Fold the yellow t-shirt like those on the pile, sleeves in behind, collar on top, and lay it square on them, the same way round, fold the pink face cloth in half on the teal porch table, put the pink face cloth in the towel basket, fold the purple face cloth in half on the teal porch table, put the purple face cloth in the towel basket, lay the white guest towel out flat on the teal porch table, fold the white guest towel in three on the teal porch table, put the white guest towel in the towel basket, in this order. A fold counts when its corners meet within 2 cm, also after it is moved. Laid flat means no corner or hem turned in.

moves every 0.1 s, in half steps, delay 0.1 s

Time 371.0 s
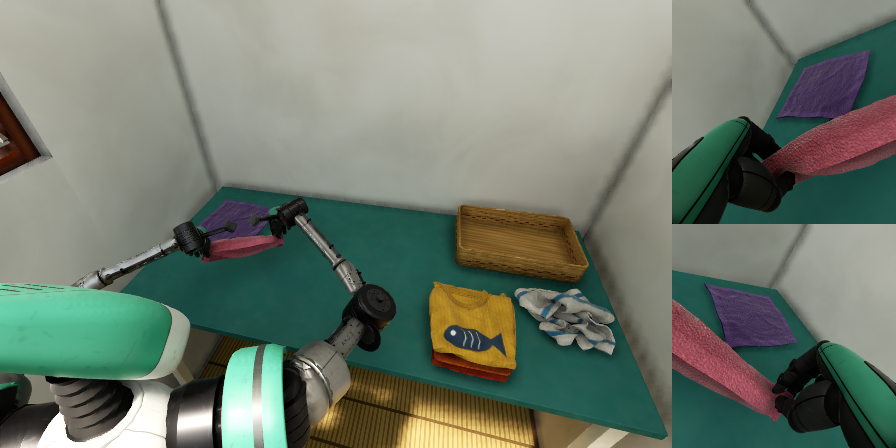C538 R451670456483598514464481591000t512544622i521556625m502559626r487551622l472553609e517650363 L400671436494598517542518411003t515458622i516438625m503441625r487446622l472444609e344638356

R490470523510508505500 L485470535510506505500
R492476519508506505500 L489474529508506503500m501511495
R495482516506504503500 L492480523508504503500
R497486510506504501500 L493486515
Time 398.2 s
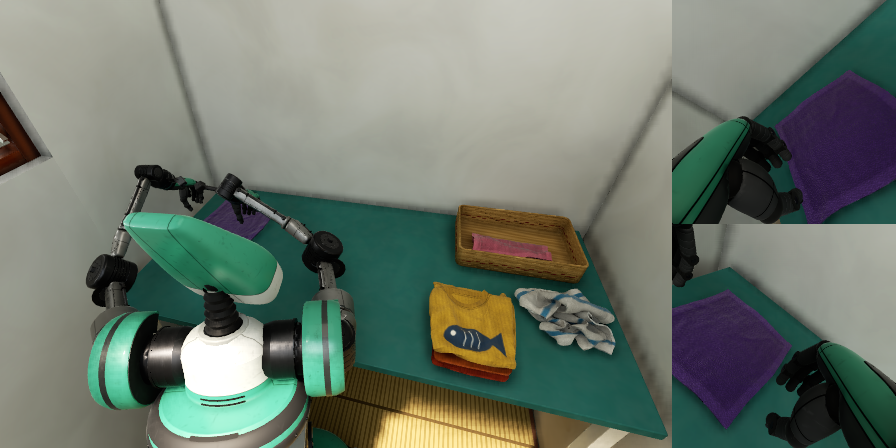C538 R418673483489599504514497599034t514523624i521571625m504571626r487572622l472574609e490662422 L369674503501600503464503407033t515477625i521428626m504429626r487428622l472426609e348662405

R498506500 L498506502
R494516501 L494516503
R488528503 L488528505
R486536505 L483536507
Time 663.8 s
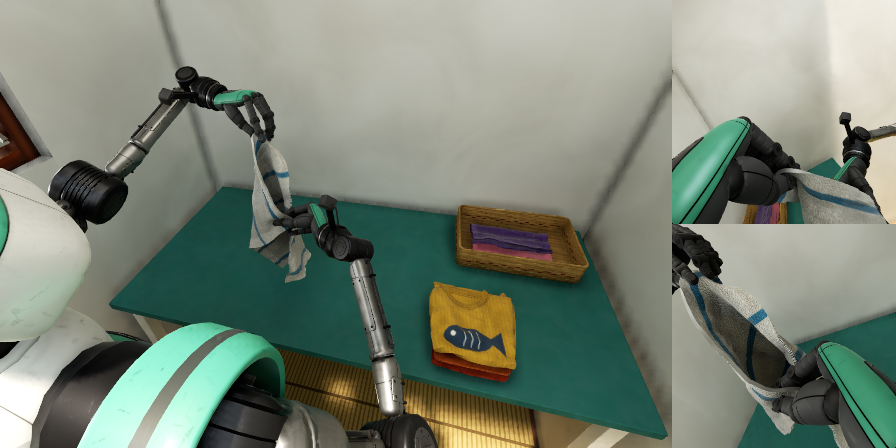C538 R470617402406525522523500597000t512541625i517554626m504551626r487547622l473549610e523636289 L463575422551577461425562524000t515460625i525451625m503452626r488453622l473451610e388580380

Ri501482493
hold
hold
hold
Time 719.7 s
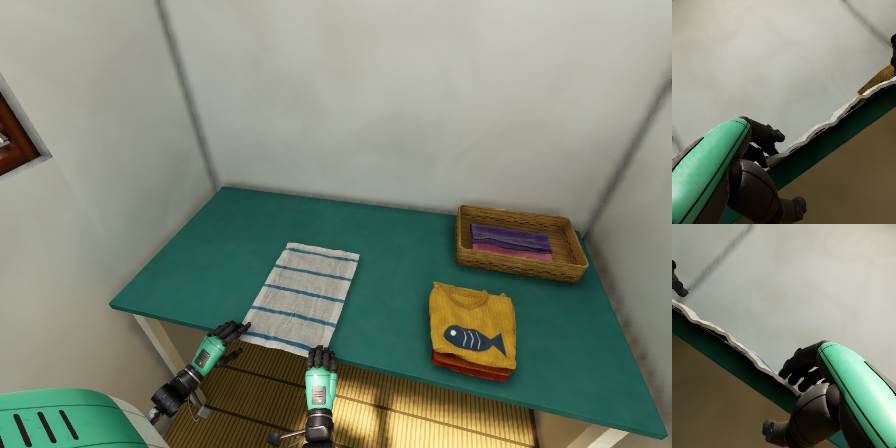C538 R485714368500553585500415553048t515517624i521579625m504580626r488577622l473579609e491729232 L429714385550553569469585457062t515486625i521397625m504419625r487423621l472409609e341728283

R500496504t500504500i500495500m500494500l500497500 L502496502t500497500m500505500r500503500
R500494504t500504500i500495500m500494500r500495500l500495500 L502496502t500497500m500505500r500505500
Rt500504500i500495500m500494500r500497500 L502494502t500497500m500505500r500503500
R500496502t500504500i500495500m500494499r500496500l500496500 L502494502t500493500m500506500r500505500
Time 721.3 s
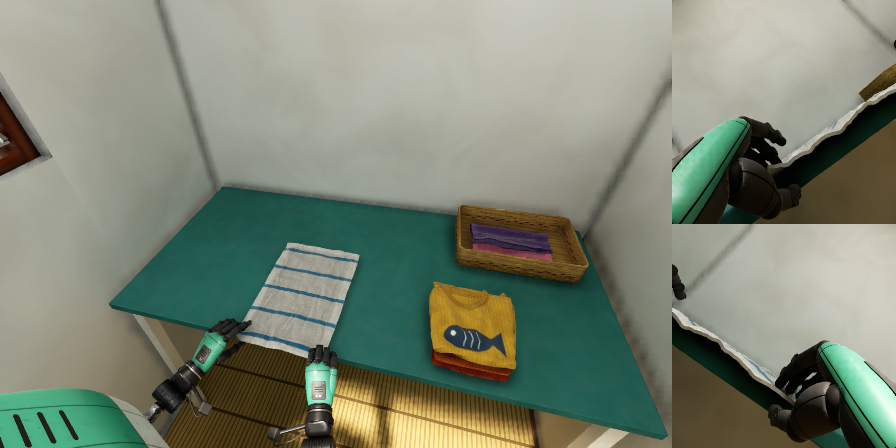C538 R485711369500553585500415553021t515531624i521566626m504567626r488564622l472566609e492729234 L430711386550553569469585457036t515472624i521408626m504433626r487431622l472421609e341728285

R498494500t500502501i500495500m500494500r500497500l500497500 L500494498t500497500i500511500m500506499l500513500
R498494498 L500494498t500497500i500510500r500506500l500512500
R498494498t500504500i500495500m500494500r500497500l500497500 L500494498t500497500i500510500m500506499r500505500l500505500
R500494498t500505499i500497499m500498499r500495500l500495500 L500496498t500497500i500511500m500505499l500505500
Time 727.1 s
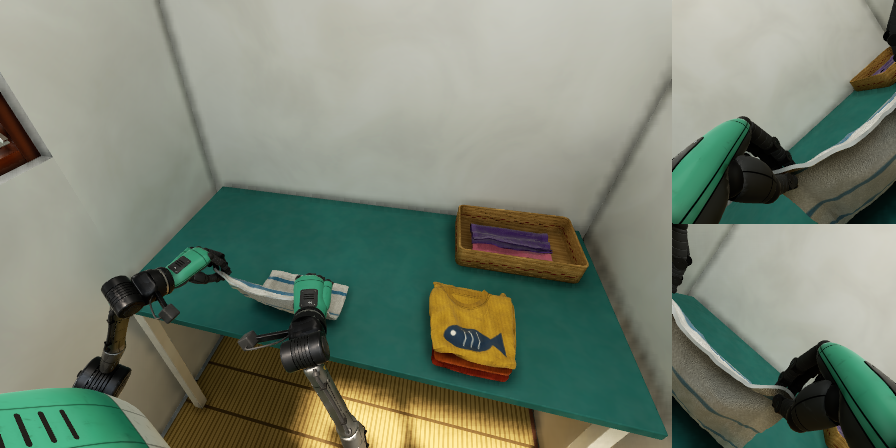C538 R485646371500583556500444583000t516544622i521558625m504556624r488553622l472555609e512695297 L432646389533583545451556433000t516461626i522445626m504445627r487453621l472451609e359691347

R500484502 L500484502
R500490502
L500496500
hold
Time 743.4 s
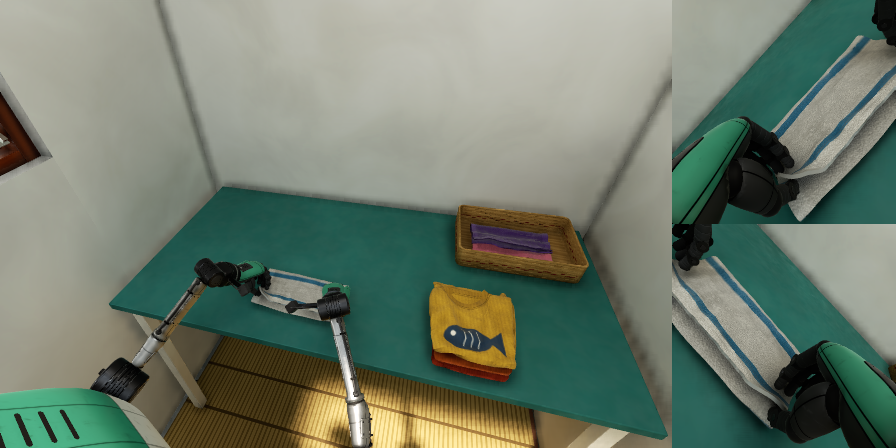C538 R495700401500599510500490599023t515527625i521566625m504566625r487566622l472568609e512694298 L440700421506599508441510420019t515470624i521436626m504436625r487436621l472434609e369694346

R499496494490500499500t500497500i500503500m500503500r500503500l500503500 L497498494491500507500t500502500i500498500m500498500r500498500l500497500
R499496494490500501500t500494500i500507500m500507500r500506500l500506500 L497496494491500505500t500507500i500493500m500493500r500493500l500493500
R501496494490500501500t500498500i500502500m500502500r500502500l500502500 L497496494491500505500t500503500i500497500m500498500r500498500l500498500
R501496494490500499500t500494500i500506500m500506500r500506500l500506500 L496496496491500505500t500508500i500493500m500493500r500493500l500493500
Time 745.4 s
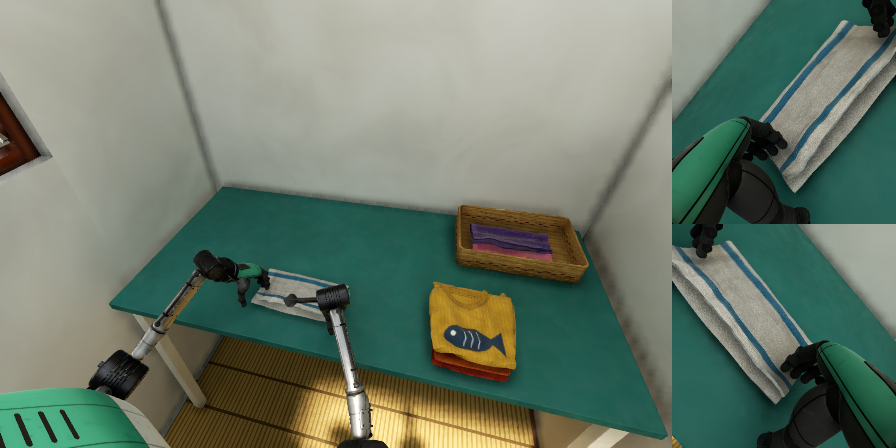C538 R495698393500600495500505600080t515499625i522594626m504594626r487595622l472595607e512691300 L436698415497600496441495419077t515499624i521407626m504407625r487407622l472405607e369690348

R499498494 L496498496t500503500i500497500m500497500r501497500l500498499
R499498494t500495500i500505500m500506500r500506500l500504498 L496498496t500507500i500494500m500493500r500493500l500495498
R501498492t500496500i500504500l500504498 L497498494t500504500m500496500r500496500
R501498492t500496499i500504499m500505499r500505500l500504498 L497498494t500506499i500494499m500493500r500494500l500495498
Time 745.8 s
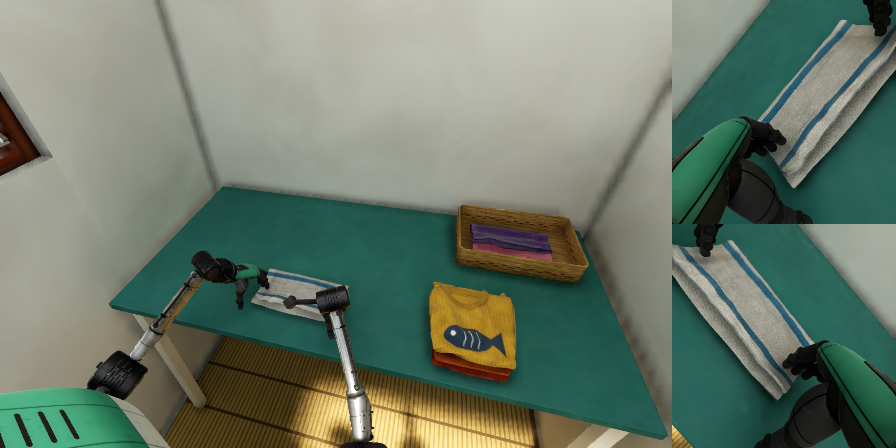C538 R495698392500600495500505600093t515493625i521601626m504600626r487601622l472600605e513691299 L435698414497600496441495419091t515506624i521400626m504400626r488400622l472401605e368691348

R501498494t500496499i500503499m500505500r500504500l500504498 L497498494i500497499m500496499
R499498494t500495499i500504499m500505500r500505500l500503498 L495498493t500505499i500496499m500495500r500494500l500496498
R499500494 Li500497499
Rl500502499 L498498498l500498499
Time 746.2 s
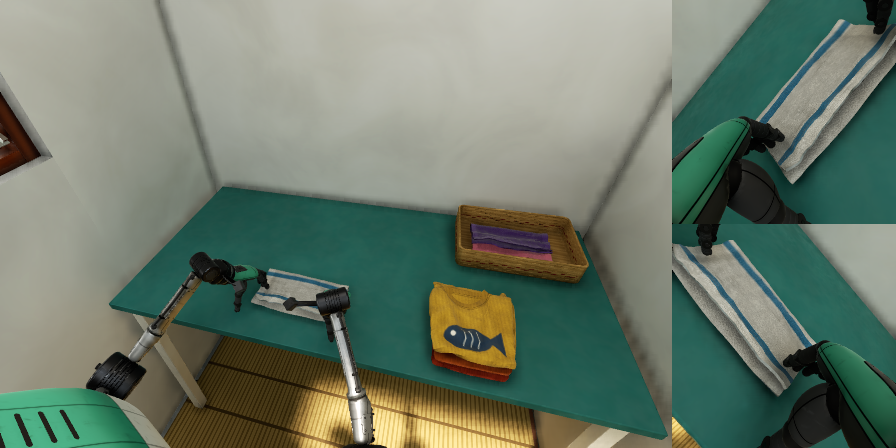C538 R495698391500600495500505600096t515488623i521605625m504606626r487607622l472602604e513692299 L435698412497600496441495419096t515512623i521395624m503394625r488393622l472396602e367691347

hold
R500498498
hold
hold
hold
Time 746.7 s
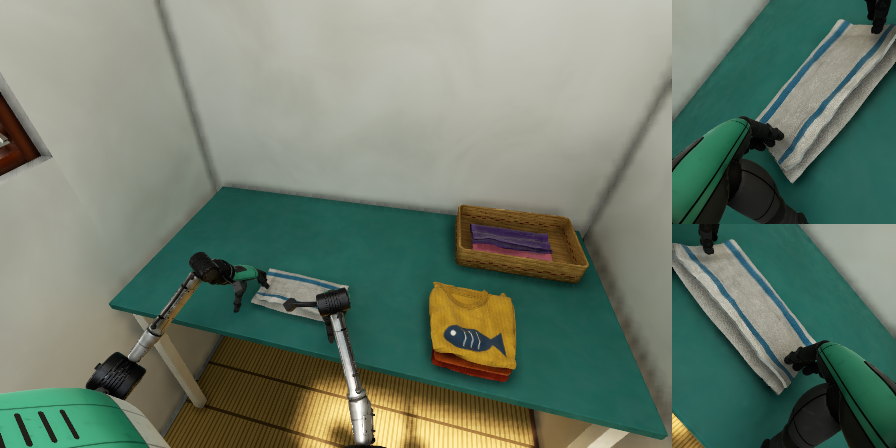C538 R495698391500600495500505600096t515488623i521606624m504606626r487607622l472605602e513692299 L435698412497600496441495419096t515512623i521394624m503394626r488393622l472395602e367691347

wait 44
R500502500 L498502498
L498504498
R500506500 L498506498
R500508498 L498506498502500498500
R500510498 L498510498
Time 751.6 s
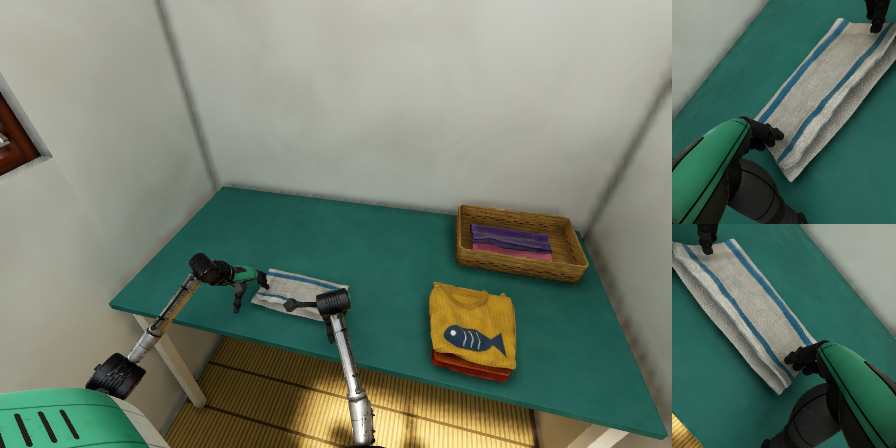C538 R495699391500600495500505600096t515488623i521606624m504606626r487607622l472605602e513693298 L434699412497600496441495419096t515512623i521394624m503394626r488393622l472395602e366692347

R500510498502502500500 L496512498
R500510500 L496510498
R502508500 L498508498
R502506498 L500506498502500498500
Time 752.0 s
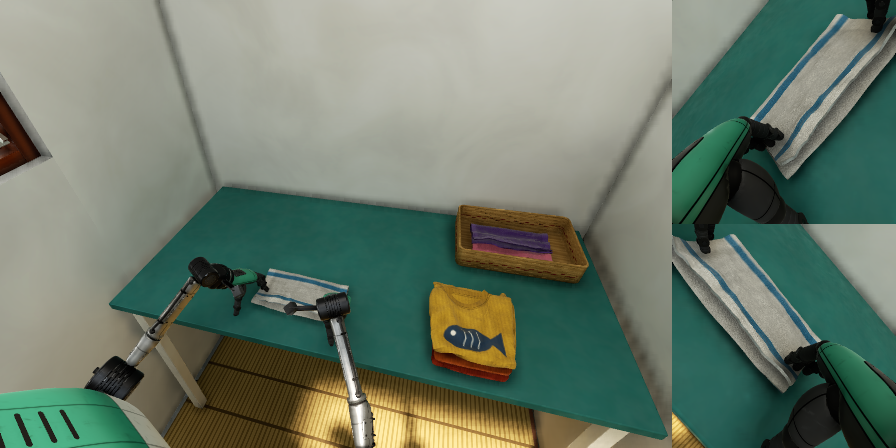C538 R495701391500600496500504600096t515488623i521606624m504606626r487607622l472605602e513694297 L434701412498600497441496419096t515512623i521394624m503394626r488393622l472395602e365694346

R500506498 L500506498
hold
hold
hold
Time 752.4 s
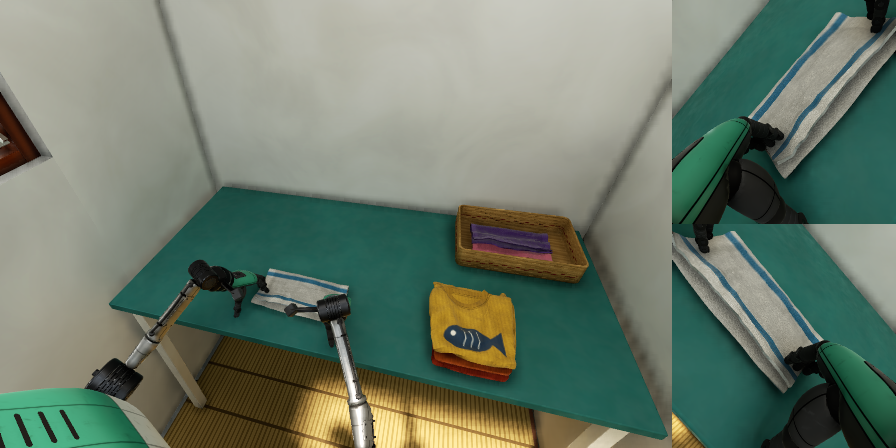C538 R495702390500600496500504600096t515488623i521606624m504606626r487607622l472605602e513694297 L434702412498600497441497419096t515512623i521394624m503394626r488393622l472395602e365695345

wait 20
L498500500
R500504498502500500500 L498502500
R500506498 L500504498
L500504498
R500502500 L500504500
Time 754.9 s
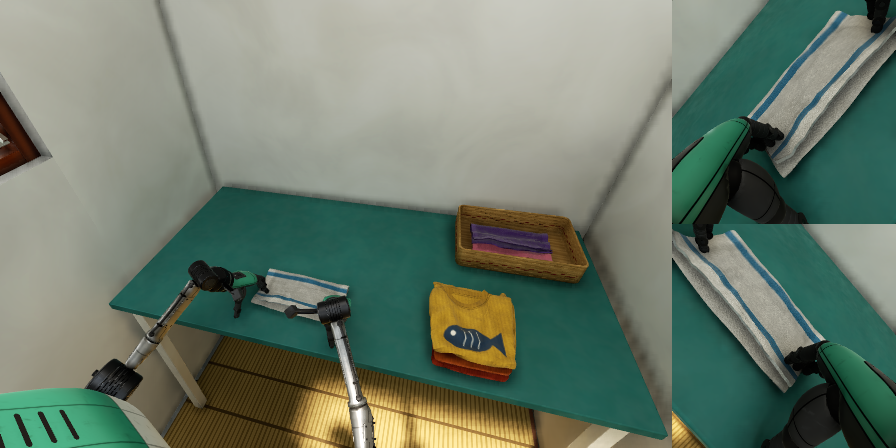C538 R495703390500600497501503600096t515488623i521606624m504606625r487607622l472605602e514695296 L434703412498600498441497419096t515512623i521394624m504394626r488393622l472395602e365695345

R500504500
L500502498498500502500
R500502498 L500502498m501500500
R500502498 L498504498500500500500
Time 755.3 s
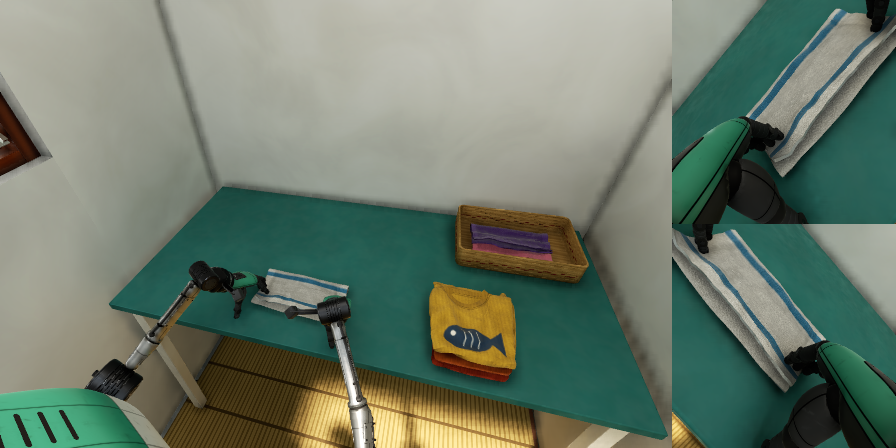C538 R495704390500600497500503600096t515488623i521606624m504607625r487607622l472605602e514696296 L434704411498600497441496419096t515512623i521394624m504394625r488393622l472395602e365695345

R498502496500498500500 L498504496
R499502494 L497502494
R497502492500500500500m501499499 L497502492
R497502492 L497502492500500500500m500501500
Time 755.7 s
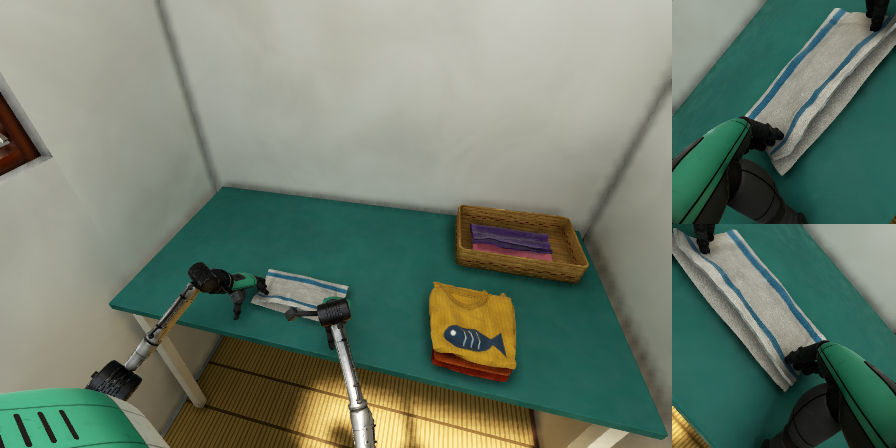C538 R495704389500600498500502600096t515487623i521607624m504608625r487607622l472605602e514696295 L433704410498600497441497419096t515512623i521394624m504393625r488393622l472395602e364696345

R497500492i500499500m501498500 L497500492
R497500492500500500500 L497500490500500500500
R497502490 L497500490i499501500m500502500
R497502490m500498501 L497502490500500500500
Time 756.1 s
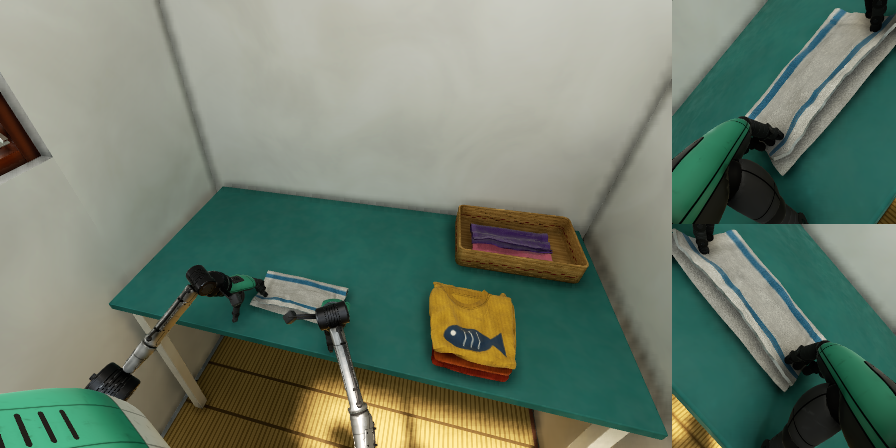C538 R495704387500600498500502600096t515487623i521606624m504607625r487607622l472605602e515697293 L433704408498600498441498419096t515512623i521394624m504393625r488393622l472395602e362698344

R497500490500500500500 L495500488
R497500490i500498500 L495500488500500500500
R497500488500500500500m500498501 L497500488m500502501
R495500488i500497501 L497502488500500500500
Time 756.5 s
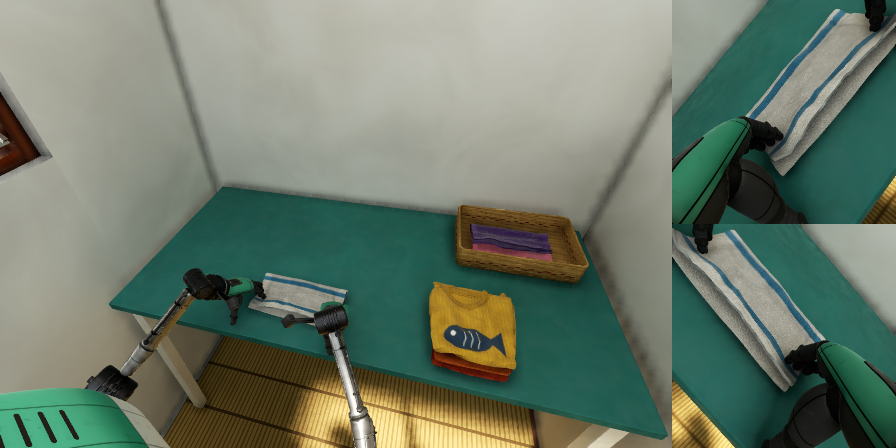C538 R494704385500600499500501600096t515487623i521605624m504607625r487607622l472605602e515699292 L432704406499600499441498419096t515512623i521394624m504393625r488393622l472395602e361699343

R495500488502500500500i500496502 L495500488500500498500
R495502488i500494502 L495500488i501500500
R497500488i500494502 L495500488502500500500
R497500488500500500500i500494501 L495502486502500500500
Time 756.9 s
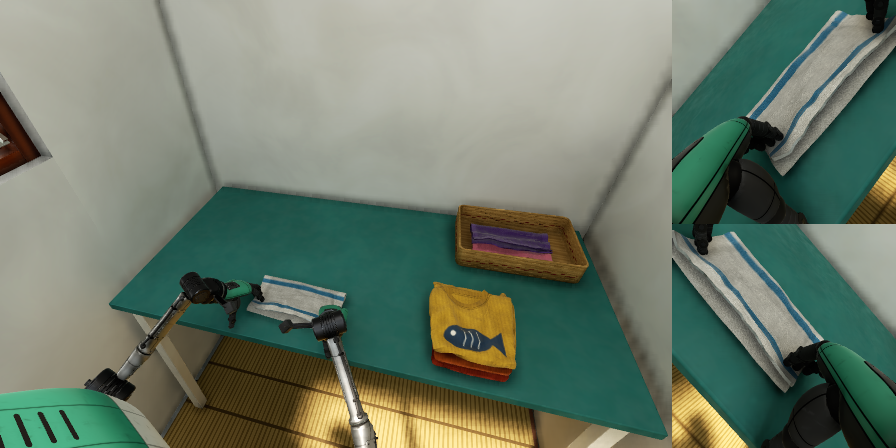C538 R493704383500600500500500600096t515487623i521601625m504606626r487607622l472605602e516700290 L431704403500600500441500419096t515512623i521394624m504394625r488393622l472395602e359701342

R495502488504500500500i500495501 L495504486502500498500
R495504486506500501500 L495504486504500496500
R495504486508500501500i500497501 L493504485507500495500
R495504486508500501500 L493502485507500495500
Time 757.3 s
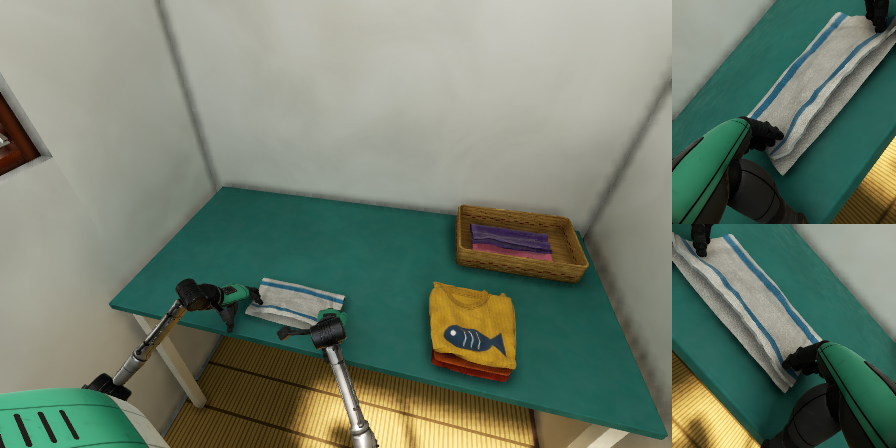C538 R492705380500600506500494600096t515488623i521598626m504606626r487607622l472605602e517702286 L430705400503600504441505419096t515512623i521394624m504394625r488393622l472395602e356704339

R495504486510500499500i500497501 L495504486509500493500
R495506488514498499500 L495506486511500493500
R495508486516498499500 L493508485515500489500
R495510486520500500500m500500499 L493510485517500488500
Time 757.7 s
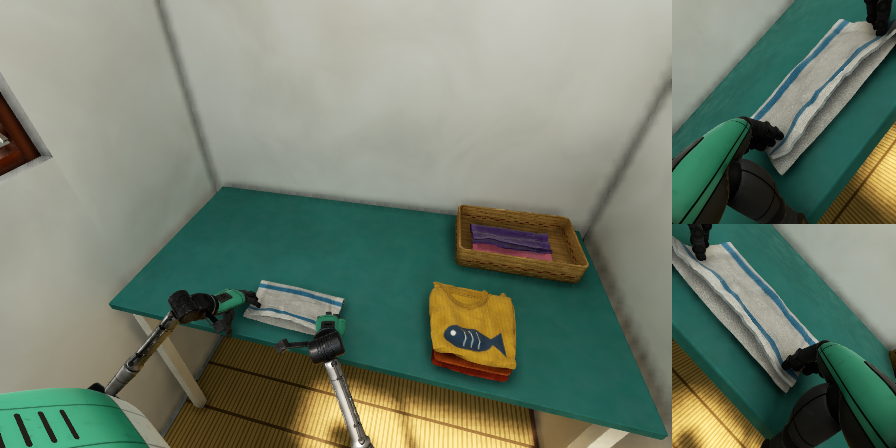C538 R491706378500599515500485599096t515488623i521597627m504605626r487607622l472605602e519706279 L429706398509599512442515420096t515512623i521394624m504394625r488393622l472395602e350708334

R495512486522500500500i500499500m500501499 L493514485517500488500
R497510488520500502500 L495514488515500487500
R497508488520500502500m500501500 L497514488515500487500m500501500
R495510489520500500500i500499500 L497514488515500487500
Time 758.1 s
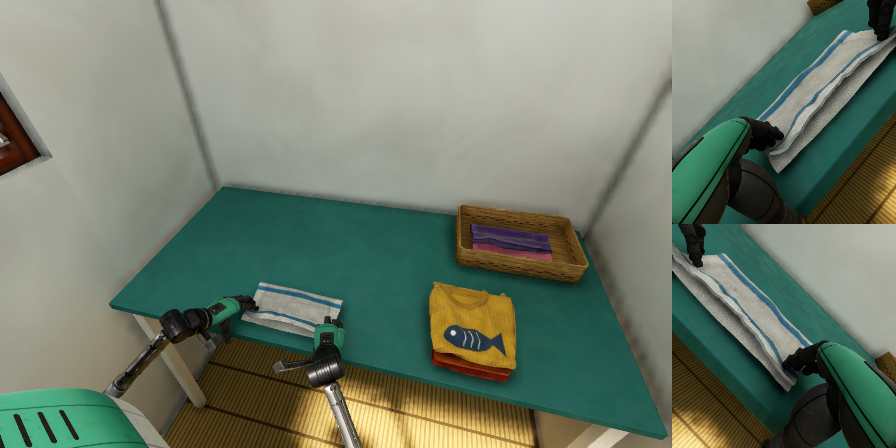C538 R491708375500594533500467594096t515488623i521597626m504606625r487607622l472605602e519711269 L429709395519595526445532423096t515512623i521394624m504394625r488393622l472395602e344713326

R495512489518500500500 L495514489515500489500
R497514492518500500500 L497514490515500491500
R497514494518500500500i500499500 L497512490515500491500
R497512494516500499500 L497512492513500491500
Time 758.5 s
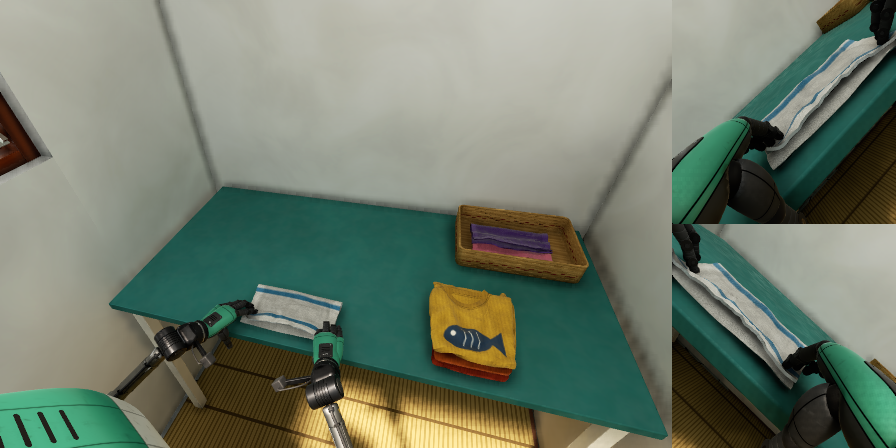C538 R490710374500589546500454589096t515488623i521598626m504607625r487607622l472605602e519715260 L428711393526589537448545428096t515512623i521394624m504393625r488393622l472395602e339717318

R497512494514500501500 L497510492511500491500i499501500
R497510494512500501500i500497501 L499508494511500491500
R498508496512500499500i500496501 L499506494509500493500
R498506498508500499500i500495501 L498504496507500495500
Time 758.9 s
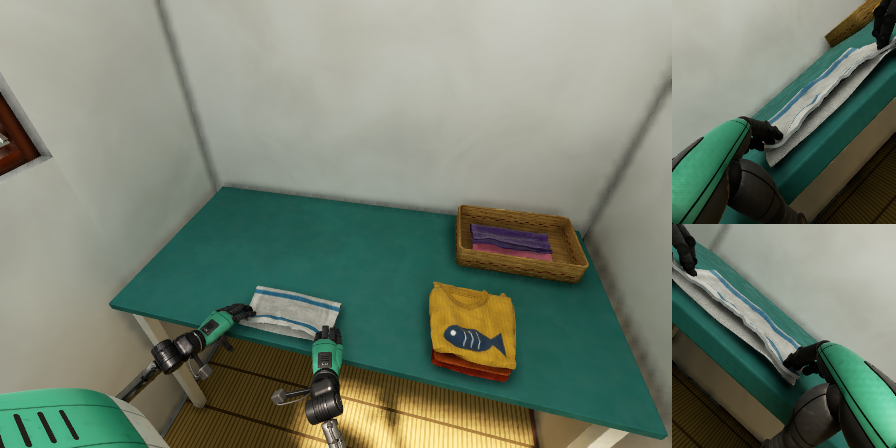C538 R490712373500584554500446584096t515488623i521599626m504607625r487607622l472605602e517717254 L428713392531585543451553431096t515512623i521394623m504393625r488393622l472395602e336719312

R498504498504500500500i500495501 Li500502501
Ri500495501 L500502500i500504501
Ri500495501 Li500506502
Ri500494501 Li500506502
L500500498i500506502
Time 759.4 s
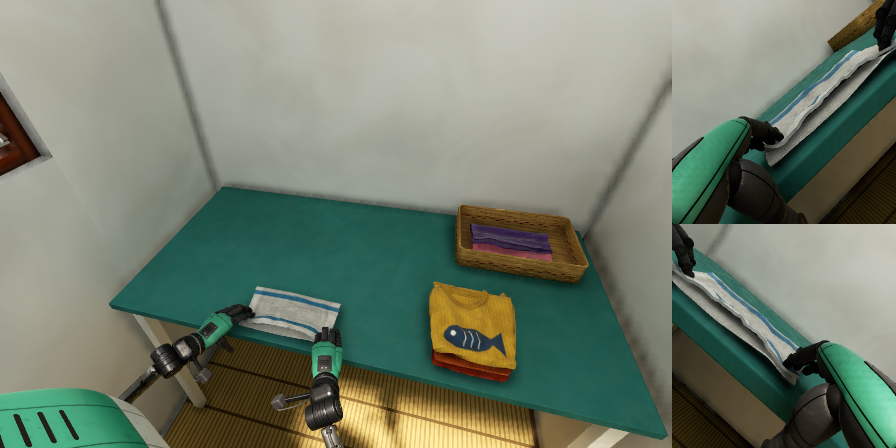C538 R489712373500583555500445583096t515488623i521598626m504607625r487607622l472605602e516718252 L428713392532584544451554432096t515512623i521397625m504394625r488393622l472395602e336720310

R500496500 L500496498i500507502
R500492500i500494501 L500490500i500507502
R500488500 L500486500i500507501
R500486500i500496501 L500486500i500505501m500499500
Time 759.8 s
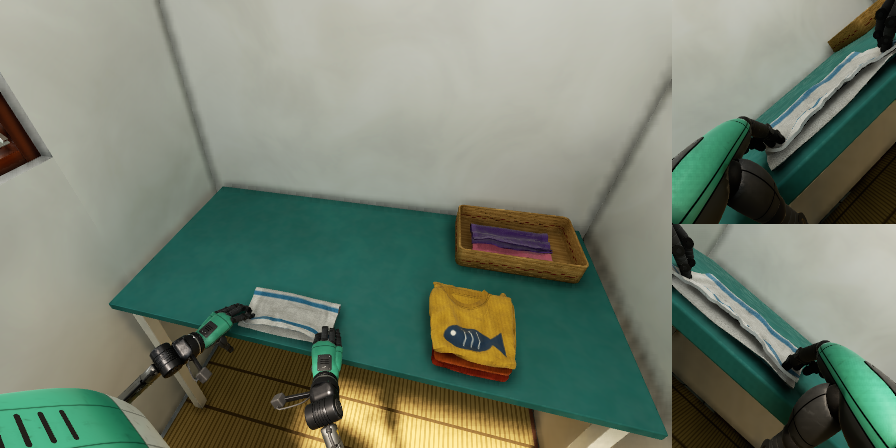C538 R489710373500584555500445584096t515488623i521594626m504607625r487607622l472605602e517718253 L428711392532584544451554432096t515512623i521402626m504395625r488393622l472395602e336719311

R500484500i500497501 L500484500
R500486500 L500484500
R500490500i500510498 Li500494499
Ri501513497 Li500490498
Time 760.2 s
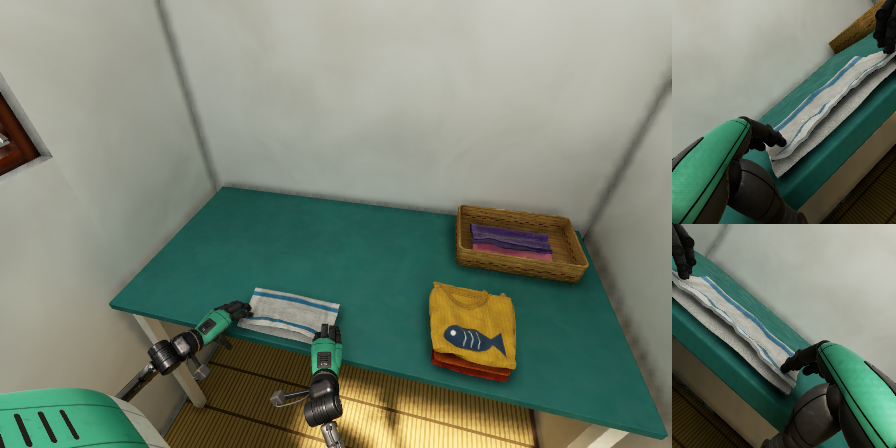C538 R489708373500584555500445584096t515488623i521594627m504607625r487607622l472605602e517717254 L428709392532584544451554432096t515512623i521403627m504394625r488393622l472395602e336719313

Ri501512497
R500500500 Li500496499
hold
hold
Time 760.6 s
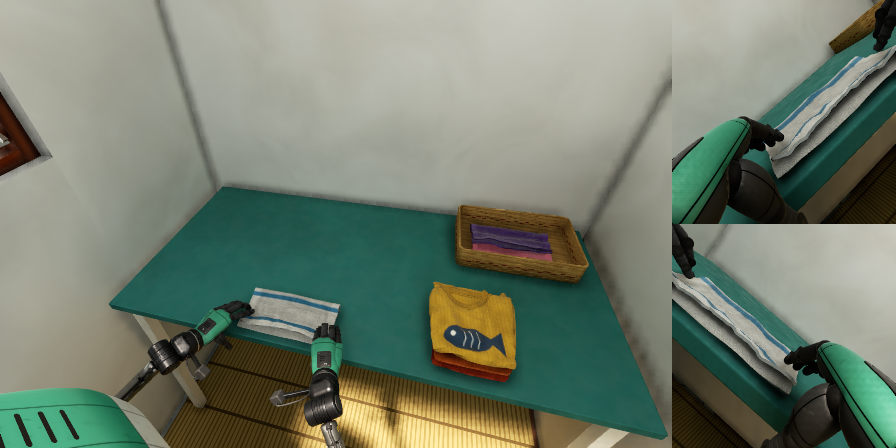C538 R489708373500584555500445584096t515487623i521606624m504607625r487607622l472605602e517717254 L428708392532584544451554432096t515512623i521395624m504394625r488393622l472395602e336719313

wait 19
L500498500
hold
hold
R500500498 L498500498
R500500496 L496500496
R499500494 L494500495
R499500492 L495500493500502500500
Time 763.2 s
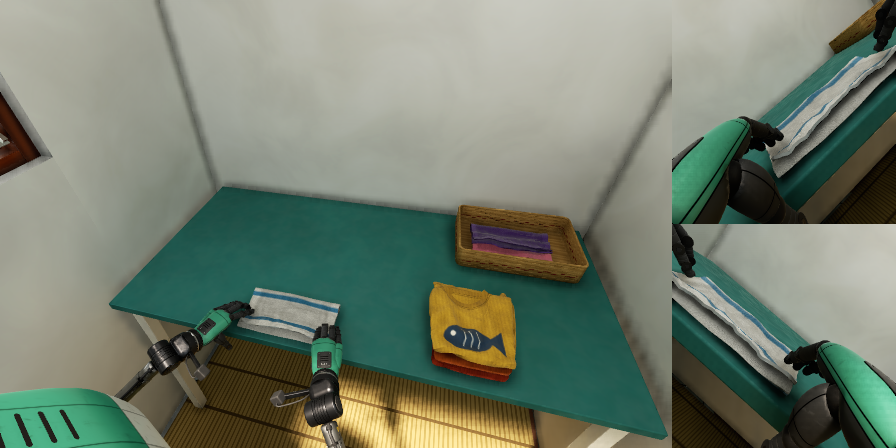C538 R489708373500584555500445584096t515487623i521606624m504607625r487607622l472605602e517717254 L427709392532584544451554432096t515512623i521395624m504394625r488393622l472395602e336719312

R499500490 L493500493
R499502488 L493500491
R501504488 L493500491502500500500
R501504488 L493500491
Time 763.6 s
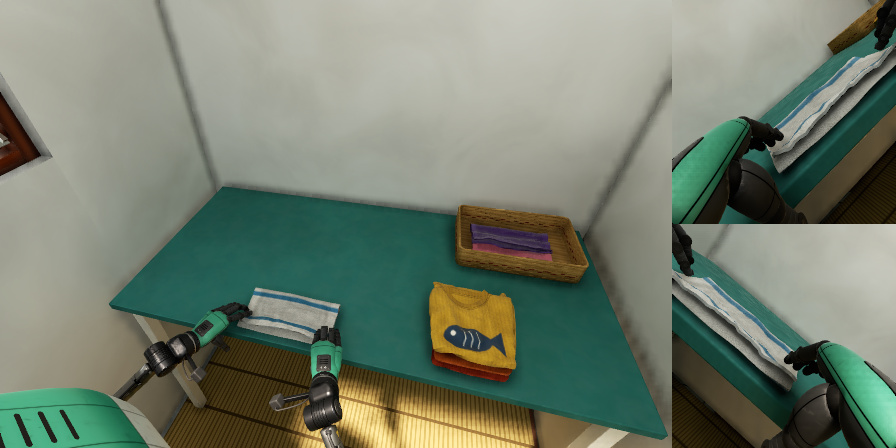C538 R489708370500584555500445584096t515487623i521606624m504607625r487607622l472605602e518717251 L426709390532584544450554432096t515512623i521395624m504394625r488393622l472395602e334718311

R501504488 L491504491
R499506490 L493504491
R499506490 L495506493
R501508492 L495508493
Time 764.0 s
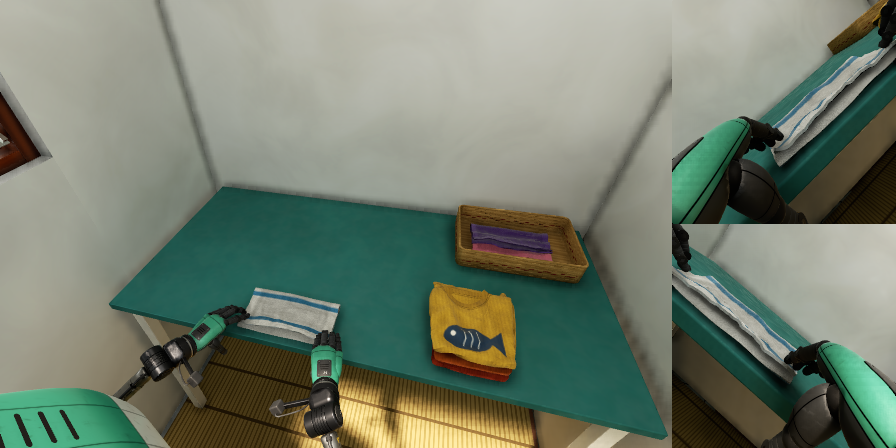C538 R489709368500584555500445584096t515487623i521606624m504607625r487607622l472605602e518717248 L425710388532584544450555433096t515512623i521395624m504394625r488393622l472395602e332718308

R503508494 L496508496
R500504496 L496506496
R500504496 L498506498
L498504498
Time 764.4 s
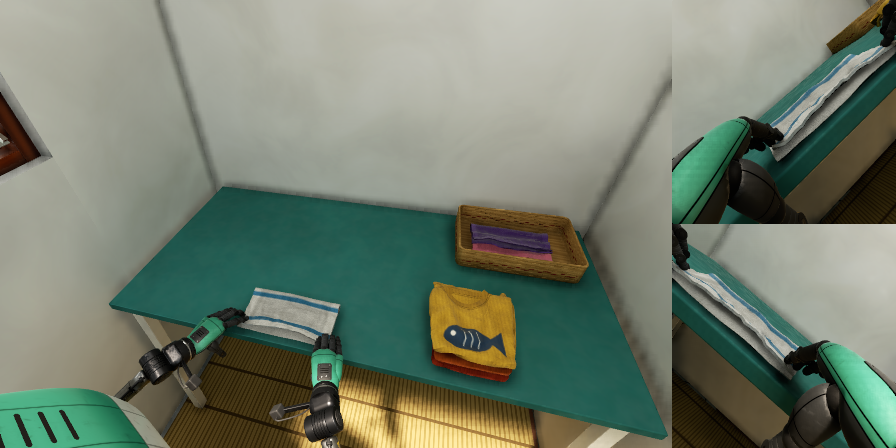C538 R489711367500584555500445584096t515487623i521606624m504607625r487607622l472605602e518717247 L424711387532584544450555433096t515512623i521395624m504394625r488393622l472395602e331718307

hold
R500500498
hold
hold
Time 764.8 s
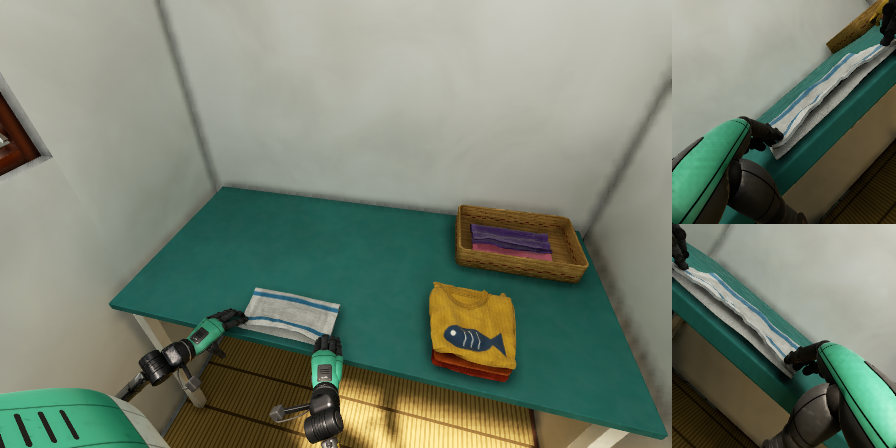C538 R490711366500584555500445584096t515487623i521606624m504607625r487607622l472605602e518717246 L424712387532584544450555433096t515512623i521394624m504394625r488393622l472395602e331718306

L500500500
R500502500 L500502500
R500504500 L500504500
R500506500 L500506500
R500506500 L500506500
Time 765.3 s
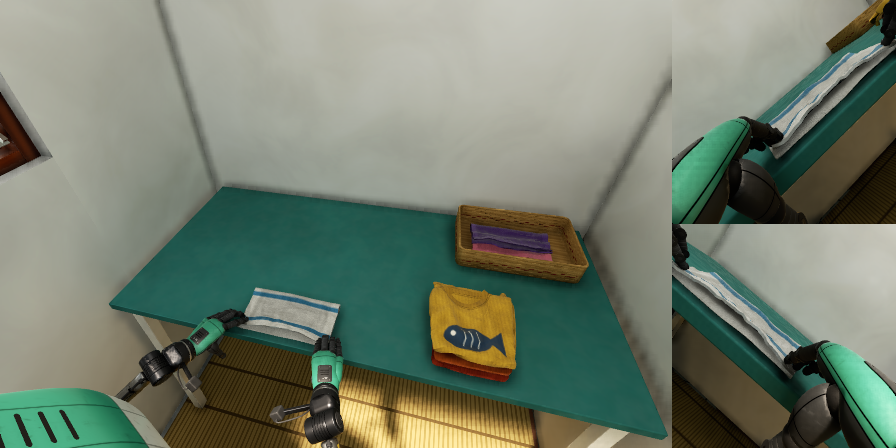C538 R490712367500584555500445584096t515487623i521606624m504607625r487607622l472605602e518717246 L424712387532584544450555433096t515512623i521394624m504394625r488393622l472395602e331719306

R500506500 L500506500
R500506500 L500506500
R500506500 L500506500
R500506502i499499500 Li501500500
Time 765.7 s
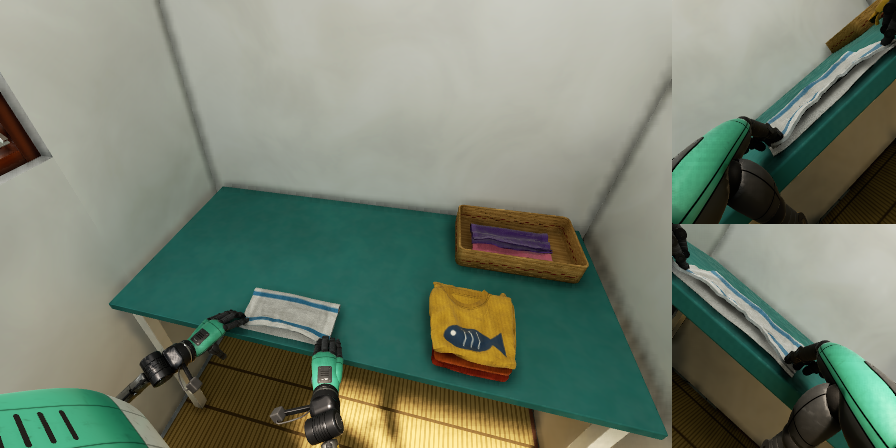C538 R490713366500583555500445583096t515487623i521607624m504607625r487607622l472605602e517717245 L424713387532584545450555433096t515512623i521394624m504393625r488393622l472395602e331719305

Rm500498501 L500504500
R500504500
R500506500i500498501 L502504500i500502501m500502500
L502504500
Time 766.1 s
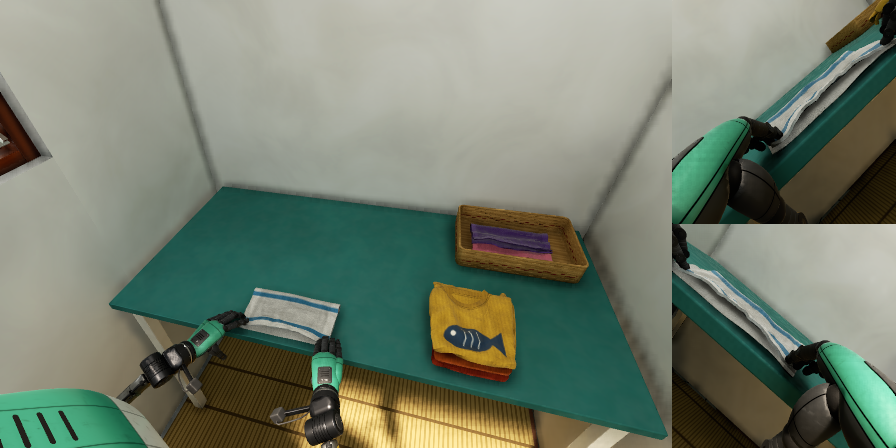C538 R490713367500583555500445583096t515487623i521607623m504608625r487607622l472605602e517718245 L424714387532583545451555433096t515512623i521393624m504392625r488393622l472395602e331719305

Ri500497501m500497501
L502506502i501503501m500503501
R502506502i500497501m500496501
hold
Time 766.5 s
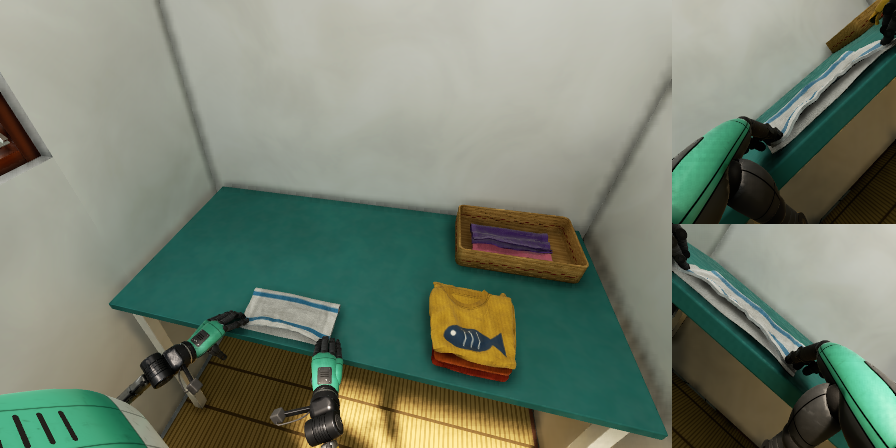C538 R490714367500583556500444583096t515487623i521607624m504608625r487607622l472605602e517718245 L424714387533583545451556433096t515512623i521393624m504393625r488393622l472395602e331719305

L500504500m500503501
Rm500496501 Li500504501
Ri500497501 Lm500504501
R500506500i500496501
Rm500496501
Ri500495501 Li500505502m500504501
Ri500494502m500495501
Ri500493502 Li500507502
Ri500492502 Li500507502m500505501
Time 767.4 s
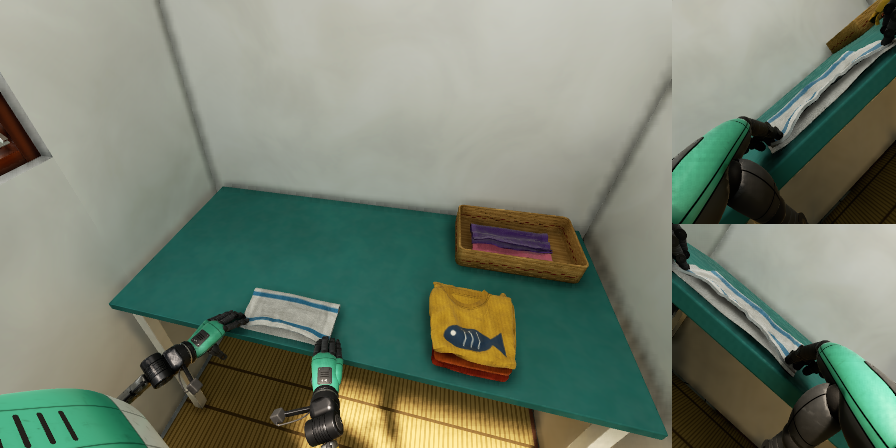C538 R490714367500583556500444583096t515487623i521605624m504607625r487607622l472605602e517718245 L424714387533583545451556433096t515512623i521394624m504393625r488393622l472395602e331719305

Ri500491502 Li500508502
Ri500490502m500495500 Li500508502
Ri500490502 Li500509503
Ri500489503 Li500510503
Ri500489503m500496501
Li500510502m499503500
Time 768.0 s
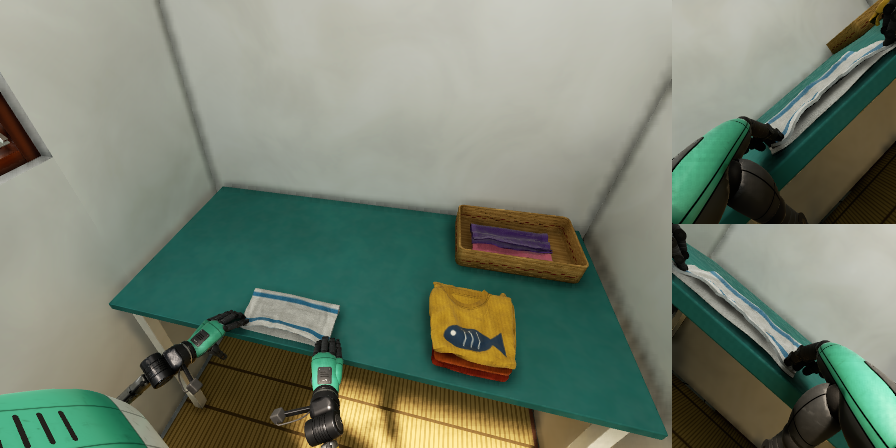C538 R490713367500583556500444583096t515488623i521602625m504606625r487607622l472605602e517718245 L424714387533583545451556433096t515512623i521396625m504395626r488393622l472395602e331719305

hold
Rm500497501
hold
Li500510503m500501501
Li500511503
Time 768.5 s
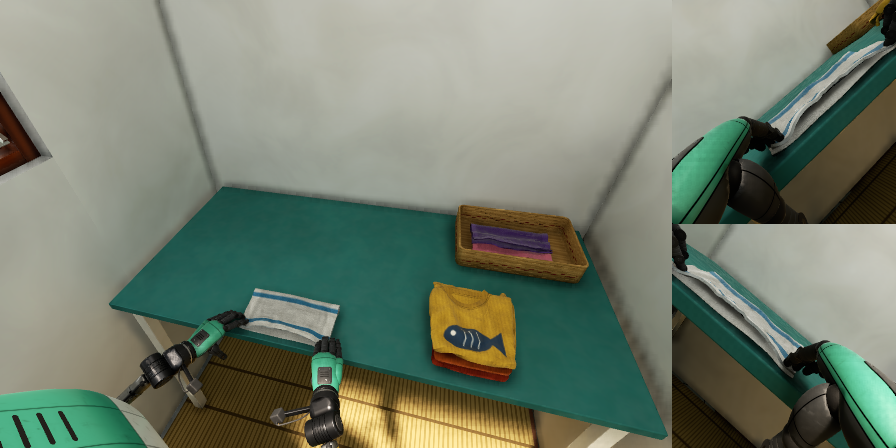C538 R490713367500583556500444583096t515488623i521602625m504605625r487607622l472605602e517718245 L424714387533583545451556433096t515512623i521397625m504395625r488393622l472395602e331719305

Li500512503
Rm500498500 Lm500501500
Li500511502
hold
Rm500498501 Li500510502
Li500511502m500499500
hold
hold
Rm500499500
hold
hold
hold
hold
hold
hold
hold
Lm500499500
hold
Rm500499500
hold
hold
Rm499500501
hold
hold
Rm500499500
Lm499500500
hold
hold
Lm500501500
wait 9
Rm500498500
Ri499490502
hold
hold
hold
Ri500490502
Lm500501501
Rm501498500
Rm501499501
hold
